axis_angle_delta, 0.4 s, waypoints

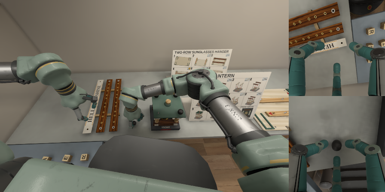R 378 116 836, -1 0 -100, -55 -83 1, 43, tips 0 -30 147, 25 14 146, -25 14 147. L 319 322 999, 0 0 -100, -89 -45 0, 62, tips 0 39 147, 34 -19 147, -34 -19 146. Base. Head 8 50. Camera 101 14 1429, 63 9 -77, 14 -99 0

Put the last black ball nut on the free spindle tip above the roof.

right position: 0.0 0.0 -1.8; rotation: 0.31 0.94 -0.13 0.1; gripper: 4.2; thumb: 0.0 0.1 0.0; index: 0.0 0.0 0.0; middle: 0.0 0.0 0.0
left position: 0.0 0.0 0.0; gripper: 6.1; thumb: 0.0 0.0 0.0; index: 0.0 0.0 0.0; middle: 0.0 0.0 0.1
